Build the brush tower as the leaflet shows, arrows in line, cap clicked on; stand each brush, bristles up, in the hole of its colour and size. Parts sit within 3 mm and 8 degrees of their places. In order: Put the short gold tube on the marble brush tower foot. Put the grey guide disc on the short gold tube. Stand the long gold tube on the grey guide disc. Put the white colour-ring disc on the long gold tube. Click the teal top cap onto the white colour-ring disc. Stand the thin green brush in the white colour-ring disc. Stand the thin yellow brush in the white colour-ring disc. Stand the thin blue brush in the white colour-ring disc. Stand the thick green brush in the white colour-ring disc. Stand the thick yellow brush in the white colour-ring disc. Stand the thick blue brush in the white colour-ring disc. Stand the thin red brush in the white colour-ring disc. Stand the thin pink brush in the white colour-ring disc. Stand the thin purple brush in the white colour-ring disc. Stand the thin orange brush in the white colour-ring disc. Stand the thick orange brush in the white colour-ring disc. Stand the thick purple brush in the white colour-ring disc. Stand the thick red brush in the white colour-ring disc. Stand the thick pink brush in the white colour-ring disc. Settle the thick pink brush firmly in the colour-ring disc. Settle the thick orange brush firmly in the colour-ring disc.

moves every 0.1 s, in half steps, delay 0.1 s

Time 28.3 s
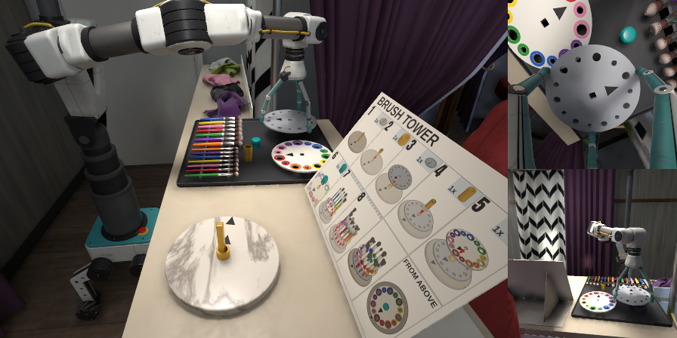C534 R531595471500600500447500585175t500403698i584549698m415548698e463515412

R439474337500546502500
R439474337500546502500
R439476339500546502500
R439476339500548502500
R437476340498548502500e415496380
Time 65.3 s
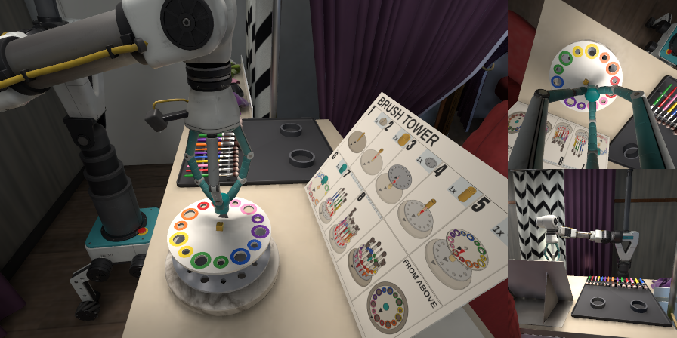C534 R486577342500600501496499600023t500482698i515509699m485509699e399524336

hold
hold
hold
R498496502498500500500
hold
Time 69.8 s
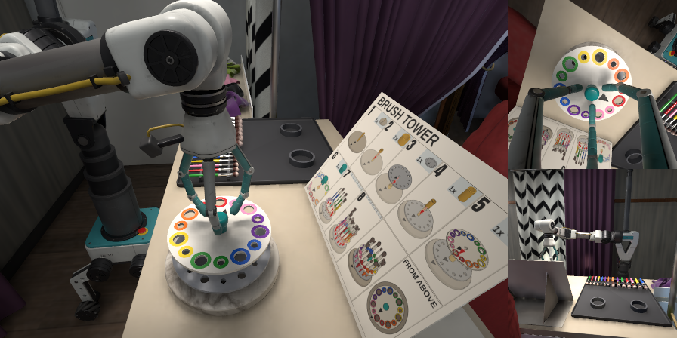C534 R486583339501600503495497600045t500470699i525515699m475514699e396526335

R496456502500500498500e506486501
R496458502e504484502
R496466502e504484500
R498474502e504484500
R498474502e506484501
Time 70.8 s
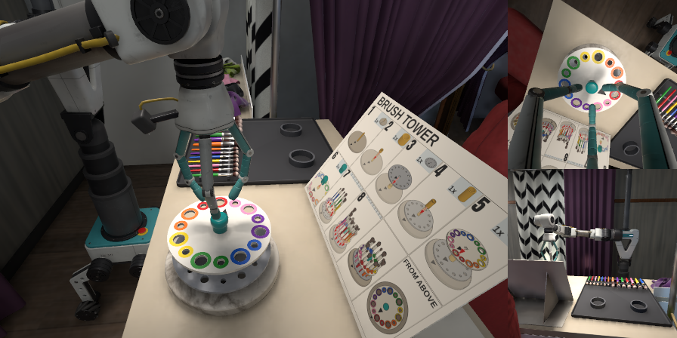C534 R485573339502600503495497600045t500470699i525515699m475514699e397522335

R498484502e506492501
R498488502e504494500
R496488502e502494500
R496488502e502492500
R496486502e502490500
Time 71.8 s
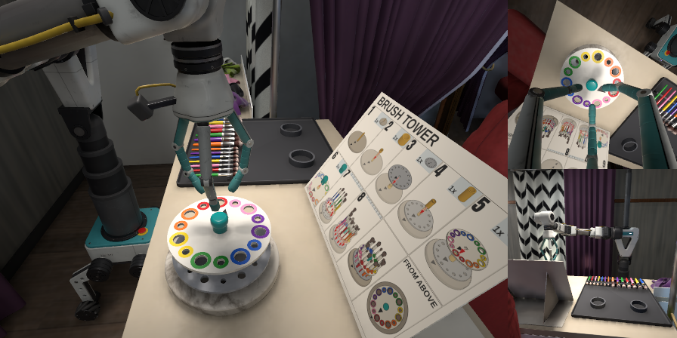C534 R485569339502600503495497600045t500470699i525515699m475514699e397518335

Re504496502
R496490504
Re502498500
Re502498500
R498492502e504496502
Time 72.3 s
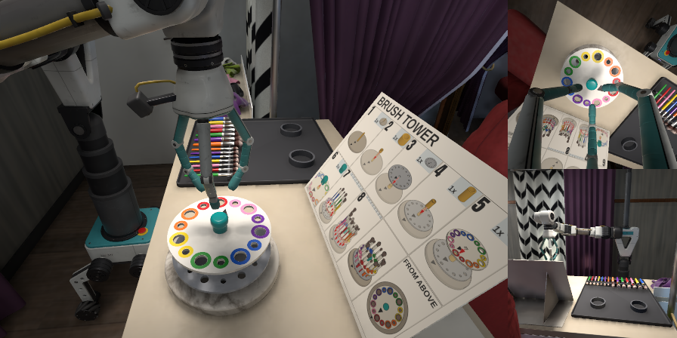C534 R486568339502600503495497600045t500470699i525515699m475514699e397518336

hold
hold
Re502500500
R496496502e502500500
R496494502e504500502
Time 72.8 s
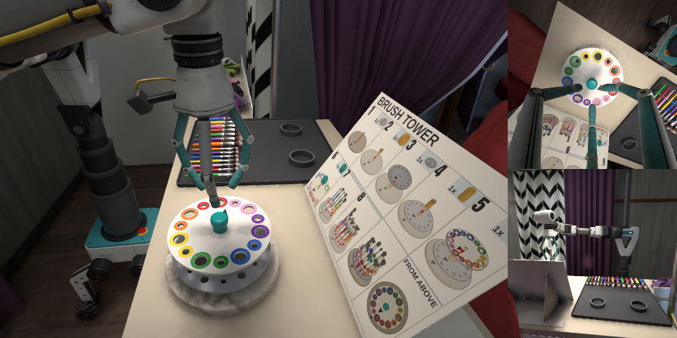C534 R486568339502600503495497600045t500470699i525515699m475514699e397517336

Re504500500
Re504500500
hold
hold
Re504500500
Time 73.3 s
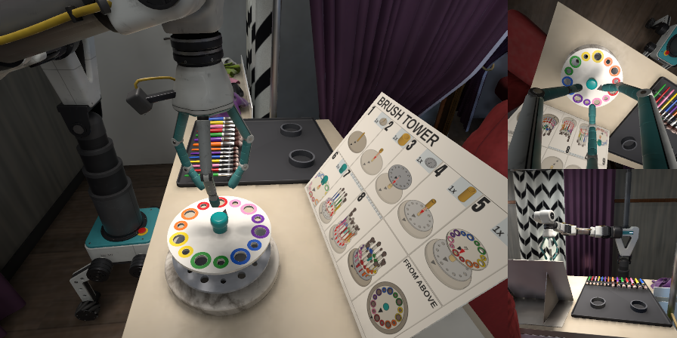C534 R486567339502600503495497600045t500470699i525515699m475514699e397517336

R498496502
hold
hold
Re504500500
hold
hold
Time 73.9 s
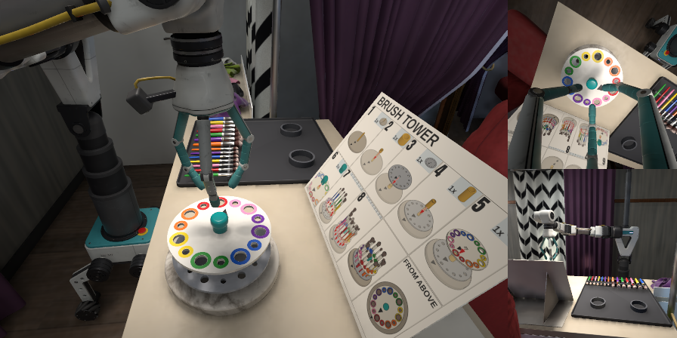C534 R486567339502600503495497600045t500470699i525515699m475514699e397517336

R496496502
hold
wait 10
B500498498
B501489487
B501476470
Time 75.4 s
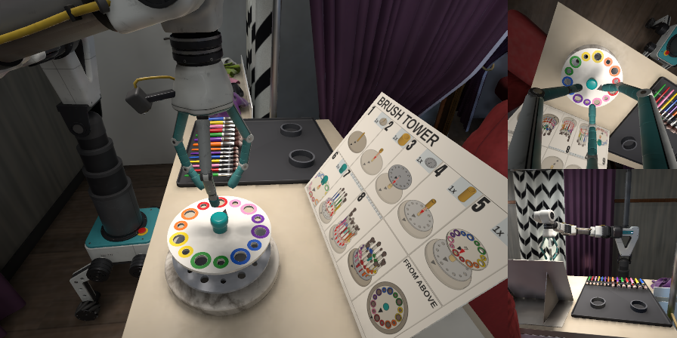C534 R485567338502600503495497600045t500470699i525515699m475514699e397517335

B502463455
B502458450
B502461454
B501474467
B500490484
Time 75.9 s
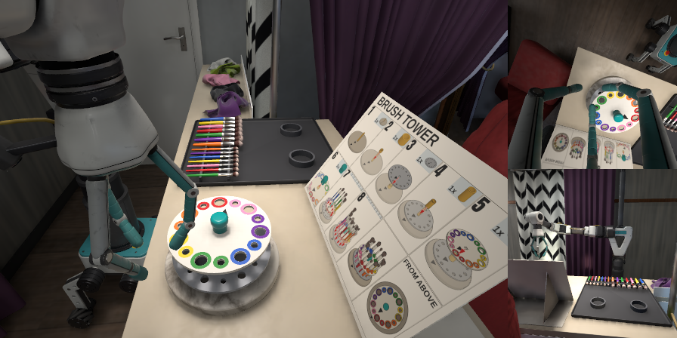C534 R466568302503600503510497599045t500470699i525515699m475514699e378517313

hold
hold
hold
hold
hold
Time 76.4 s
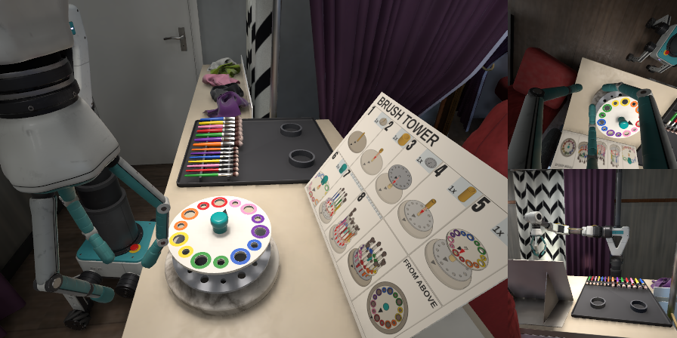C534 R462566300503600502512498599045t500470699i525515699m475514699e374517311

hold
hold
hold
hold
R498496507t500499500i502501500m498501500
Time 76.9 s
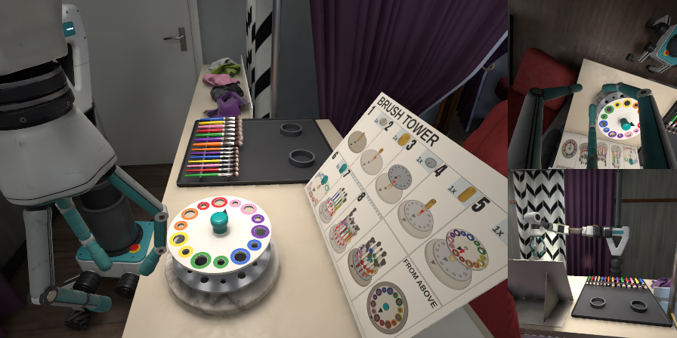C534 R462567297503600503513497599045t500470699i525515699m475514699e374517310

R501500525500498500500t500493500i507504500m493504500
R504506549500494500500t500488500i511506500m489506500
R510512585500488500500
R516518614498484501500
R519524640498480501500
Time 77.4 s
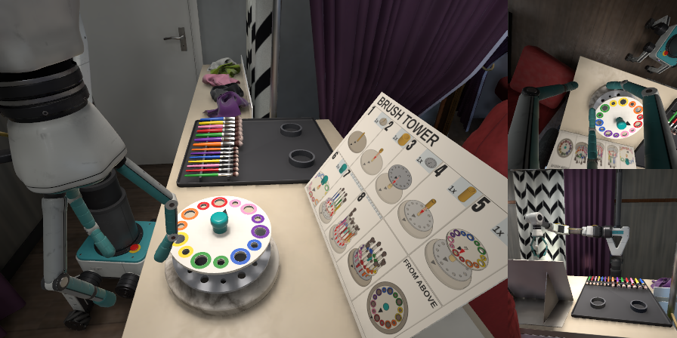C534 R463568303503600502510497599068t500459699i535520699m465520699e374517310

R522526656498478501500
R522528664500476500500m500500501
R520528667500476500500
R520528667501476502500e558496513
R520528667501476502500e569490518
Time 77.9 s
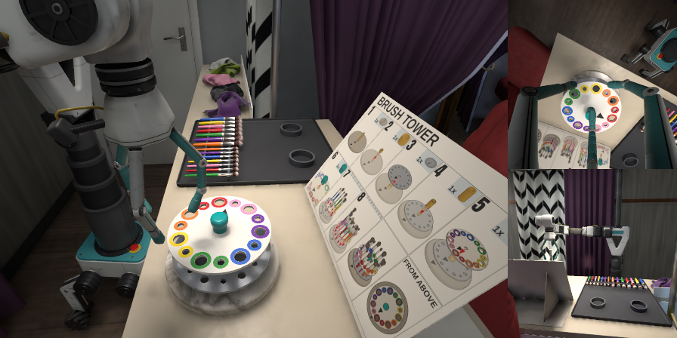C534 R467574331502600501496499600070t500458699i536521699m464520700e380518311

R520530667501476502500
R520530667500476500500
R521530669500476500500
R521528669500476500500
R523528668500476500500
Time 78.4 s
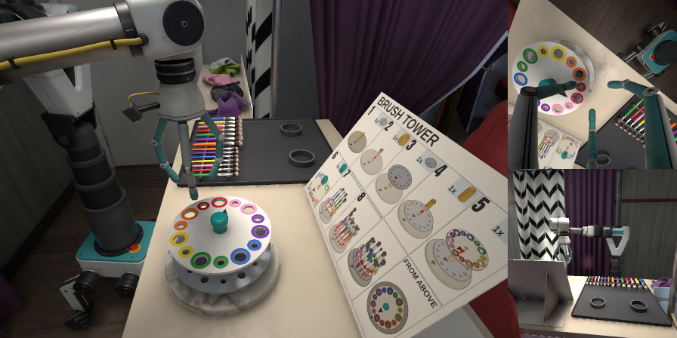C534 R472580363501600500480500598070t500458699i536521699m464520700e396516316

R522530666500476500500e606500559
R522532666500478500500
R520536659500478500500
R514548631500480500500
R511560597500484500500
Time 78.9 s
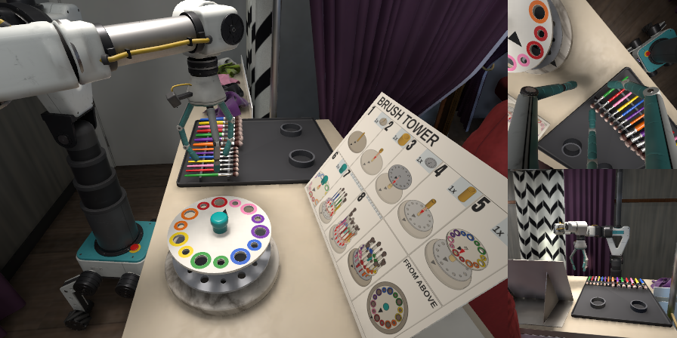C534 R476586394500600500465501594070t500458699i536521699m464520700e418516328

R504560557502490499500
R501554531502494499500
R499536513
hold
hold
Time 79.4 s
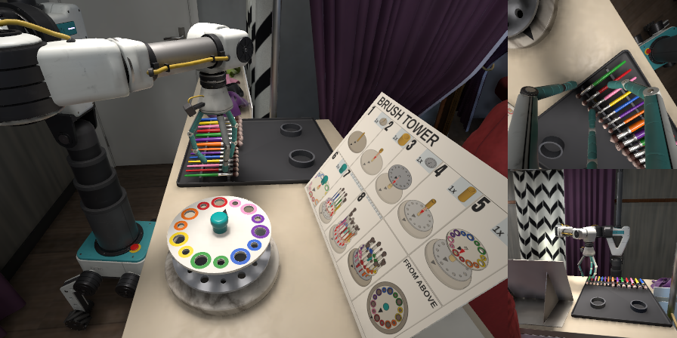C534 R478597407500600500458500591070t500458699i536521699m464520700e426520335

R497500503
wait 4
R498498501
hold
hold
Rt500512501i520512500m513493500
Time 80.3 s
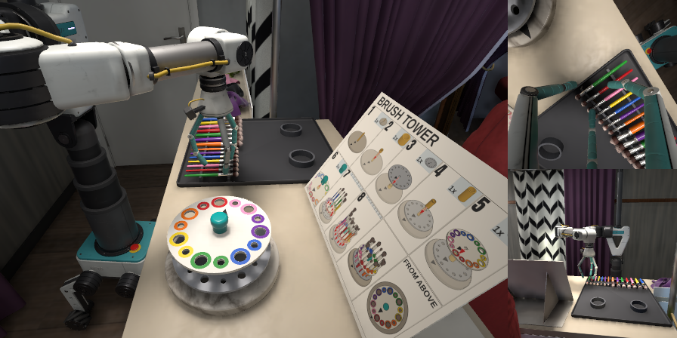C534 R478598407500600500458500591070t500458699i536521699m464520700e426521335

Rt500511502
Rt500512501i520511499m513493500
Rt500514500i513507500m513493500
Rt500515499i510505500
Rt500512499i507504501
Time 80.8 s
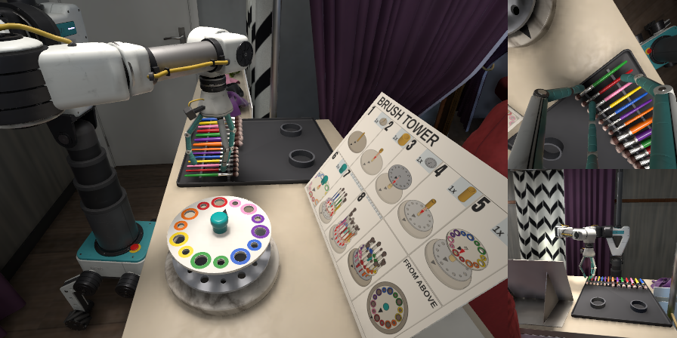C534 R478598407500600500458500591062t500479700i563536699m483510700e426521335

hold
Ri502501500
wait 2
R499512498
R498526494500498500500
R498536494
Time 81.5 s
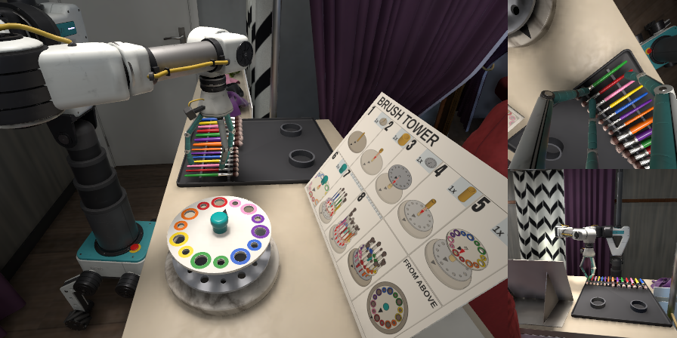C534 R478598407500600500458500591058t500487700i568539700m487508700e426521335

R499538496
R498534499
R498530501
R496520501
Rm499501500e500500500
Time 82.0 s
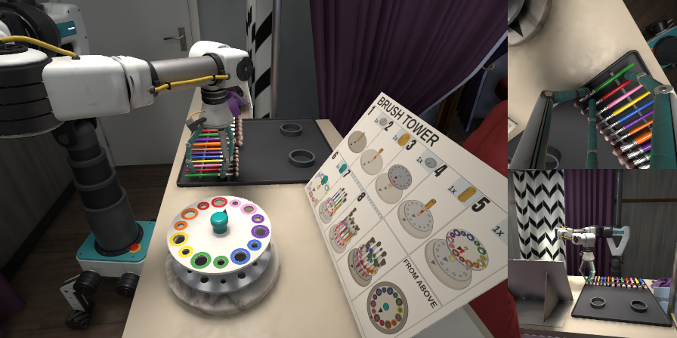C534 R478605406500600500457500590057t500487700i568539700m488507699e425524335

Rm497503500
Rm496504501
Rm494506501
Rm493507502
Rt500504500m501502503
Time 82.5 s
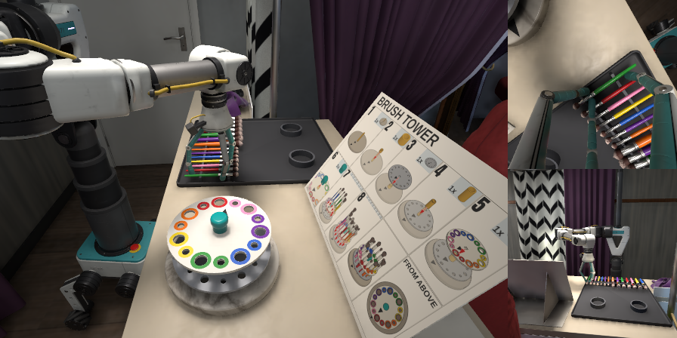C534 R478607405500600500457500590057t500487700i568539700m488506699e425524334

R499498504m508499502
Rm510499502
Rt500503500m512497500
Rm506497499
Rt500501500m498498499
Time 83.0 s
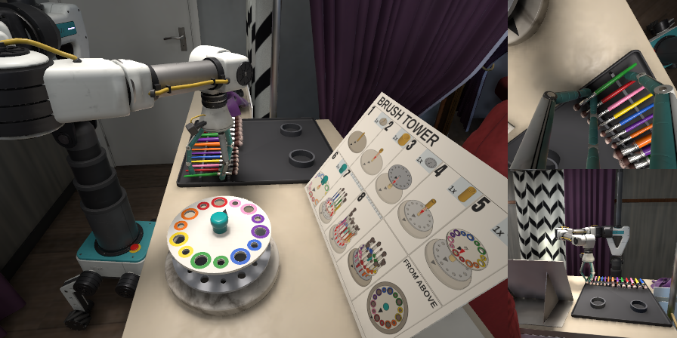C534 R478607406500600500457500590049t500491700i568539700m497505701e425524335

Rt500499500m494500499
hold
Rm497501500
hold
Rm499500500
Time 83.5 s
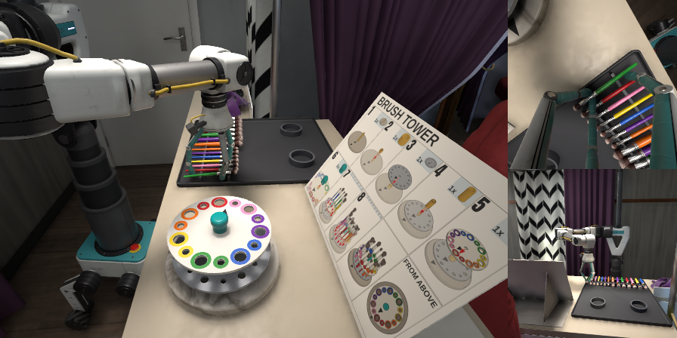C534 R478607406500600500457500590050t500491700i568539700m494504700e425524335

hold
hold
hold
R496478501500500506500i495498500
R494460502499500511500i490495500
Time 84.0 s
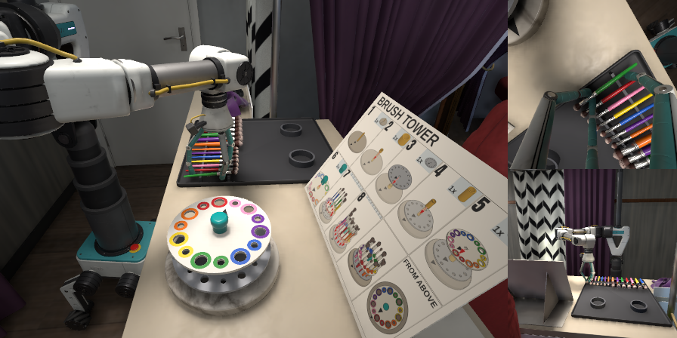C534 R478607406500600500457500590051t500491700i568539700m493504700e425524335

R484440502498500515500i490494500
R473434501498500513500i490494500
R460432499499500513500i490494500
R449432498499500513500i490494500
R441438498499500513500i490494500e484474486
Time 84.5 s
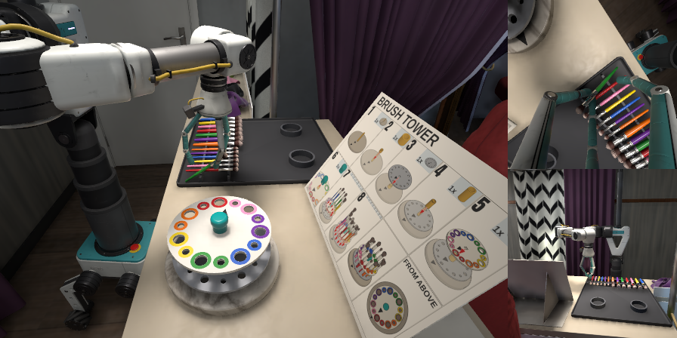C534 R473596405492600500457497590038t500491700i551529699m493504700e426521335

R437446499499500513500i490494500
R440458500499500511500i490494500
R448468500498500509500i490494500
R463480500i490494500
Ri490494500
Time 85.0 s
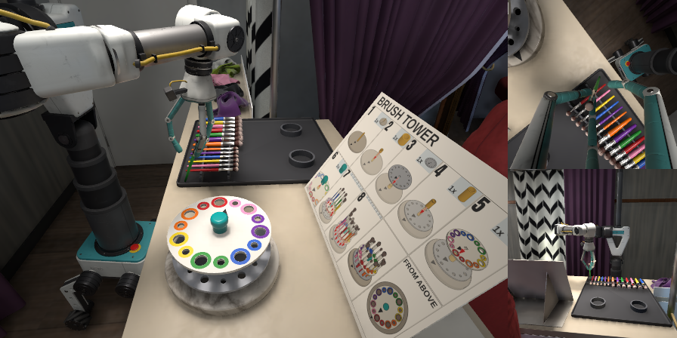C534 R462587405485599499458495590026t500491700i535520700m493504700e423517333

Ri489494500
Ri489494500
Ri489494500
Ri489494500
Ri489494500
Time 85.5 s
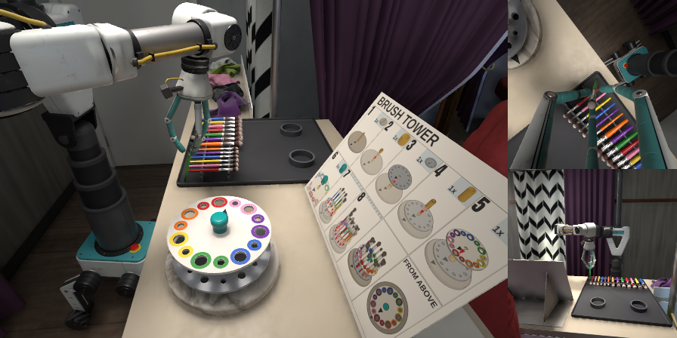C534 R460587405484599499458494590012t500491700i518510700m493504700e422517332

Rt500503499i497498499m504498498
Rt500509496i492495496m511494495
Rt500514495i490494494m516491493
Rt500509497i492495496m510494496
R499496502t500509497i488493495m510494496
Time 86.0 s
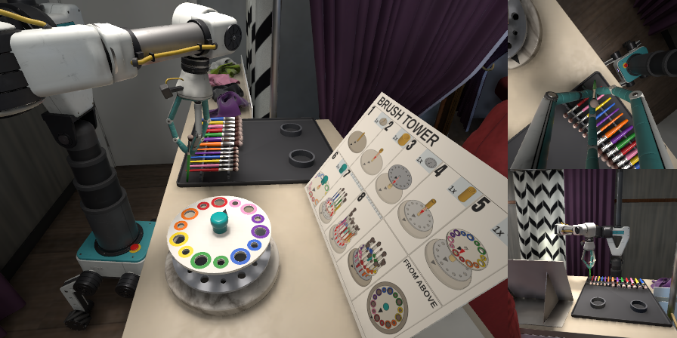C534 R460587404484599499458494590002t500496698i513507699m497502698e422517332

R505482503t500508498
R511464503m510494496
R528446504t500507498i491495497m511493496
R543436504t500506498i495498498m507495497
R558440506t500504498i497499499m504496498
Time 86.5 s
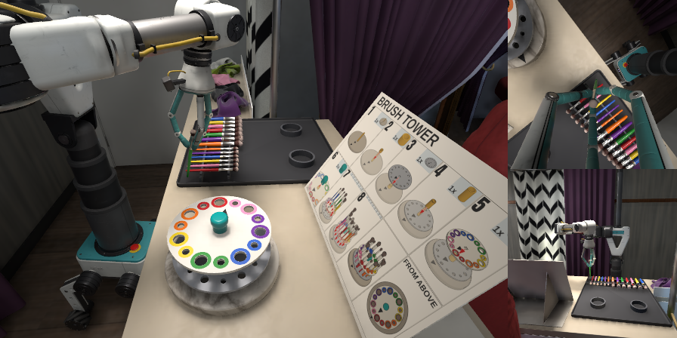C534 R464580405484599499458494590004t500495699i513508698m496503699e424514334

R568452506t500503499i498499500
R562466507m504497498
R549478505i497498499
R530486504
Rt500503499i498499499m503497499
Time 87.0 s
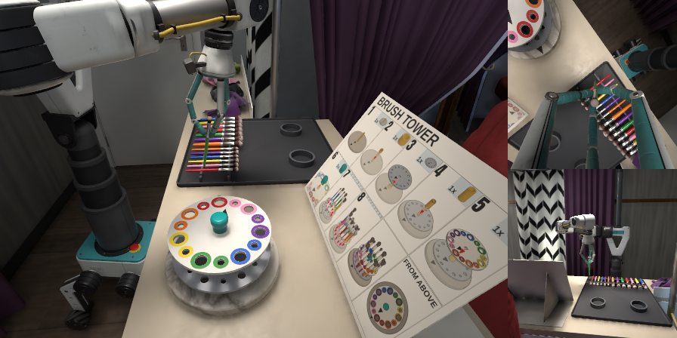C534 R475574405484599499458494590005t500494699i514508699m496503699e429512339

hold
Rt500502499
Rm503497499
Ri499499499
R498496501t500504499i497498499m504497498
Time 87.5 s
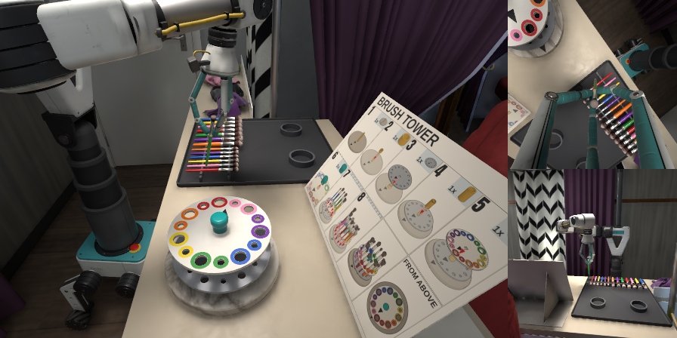C534 R476574405484599499458494590005t500494699i514508699m496503699e430511340

R501484487499500498500
R503466468501500496500
R508442440500500494500
R509420414500500494500i497499499
R512404397500500492500e445458460
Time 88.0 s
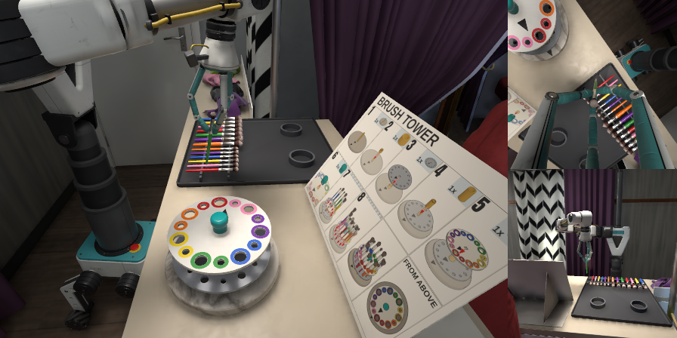C534 R477569400486599499457495590005t500495699i514508699m496503699e427510337

R515394384500500492500e436446458
R516388379499500490500e436436464
R514388375499500490500i497498499e435436469
R515396369501498489500e440450471
R517408362499498490500e441454475
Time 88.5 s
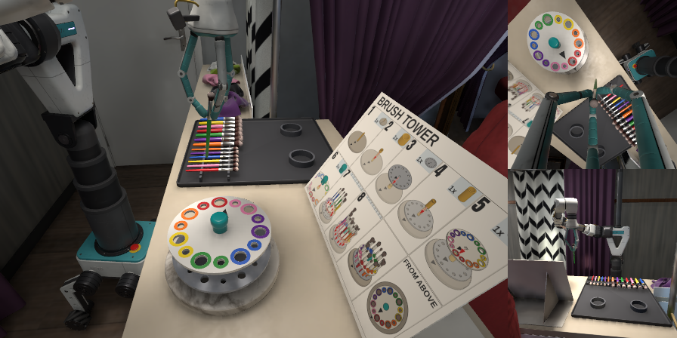C534 R481549377492600500457497590005t500495699i514508699m496503699e416500330

R518430351499498490500e445472474
R520450345499500488500e451486474
R521470338499500488500e457502475
R521484338499500488500e464510477
R519494347499498490500e474512482
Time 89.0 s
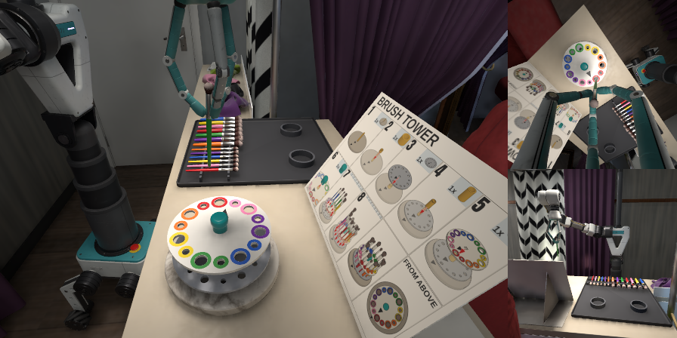C534 R486538348499600500456499590005t500495699i514508699m496503699e406494325

R517496362499498490500t500504499i496498499m505496498
R512496390t500505498i495498498
R509498421498500494500i495497498m506495497
R504496455t500504499i497498499m505496498
R500496479
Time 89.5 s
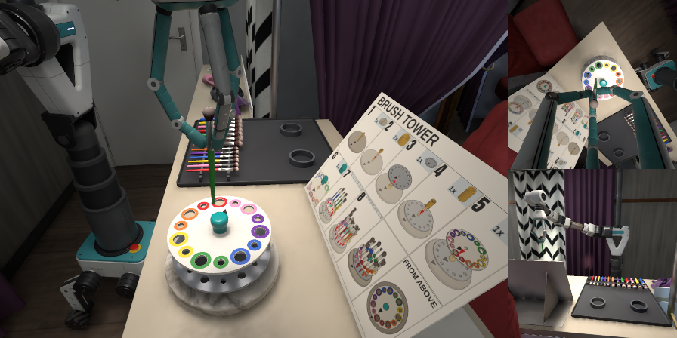C534 R489538324504600501456501590004t500495699i513508699m496503699e402496323

R498496494
R498496501498500499500
hold
hold
R498522499497500497500
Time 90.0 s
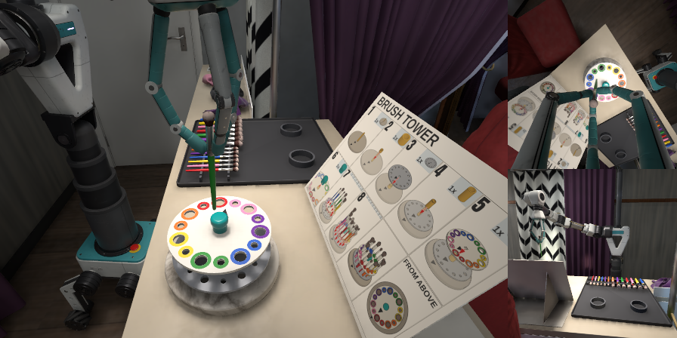C534 R490537322505600500456502590005t500495699i514508699m496503699e402496323

R496550495
R496588493496500495500
R496612493496500495500
R496620495
R496614499
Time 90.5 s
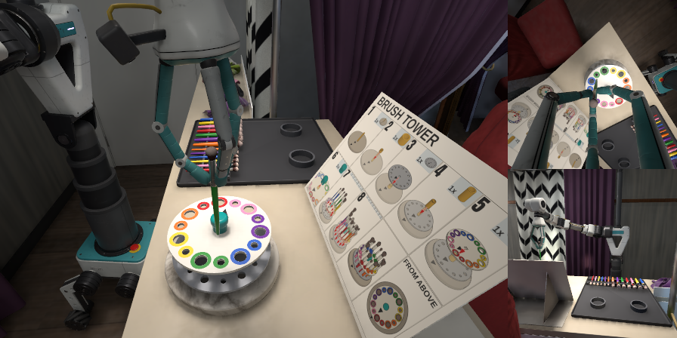C534 R490551320507600498456505589005t500495699i514508699m496503699e399501320

R496602501
R497590503501500498500e487528489
R497580503
R497572503
R497564503
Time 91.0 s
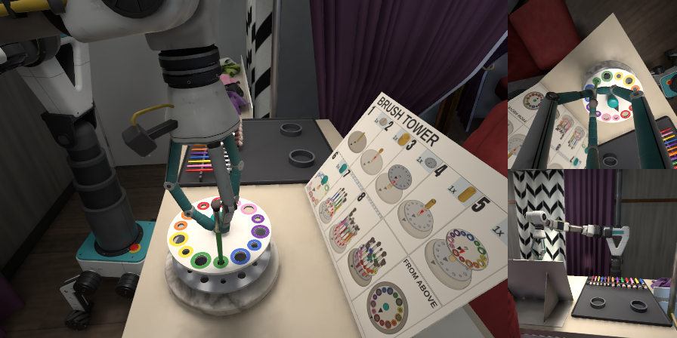C534 R490570320508600498456505590005t500495699i514508699m496503699e395508317

R497558503
R497550503
R499542502
R501528504499500502500
R503514503499500504500
